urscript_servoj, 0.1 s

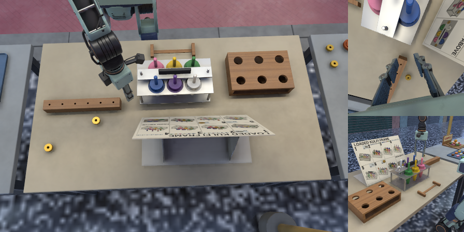R joints 19 32 31 114 -25 41 -99, 468 53 145, 0 0 -100, 81 59 0, 47. Torso joints 405. Base. Camera 866 207 1022, -32 2 -95, 5 100 1
servoj([0.3253, 0.5547, 0.5437, 1.9903, -0.4279, 0.7112, -1.7194])
rq_move(167)
set_torso([0.405])
set_base([0.000, 0.000, 0.0000])

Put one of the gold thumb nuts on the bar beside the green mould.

servoj([0.4178, 0.6539, 0.5475, 1.9288, -0.5100, 0.7013, -1.9478])
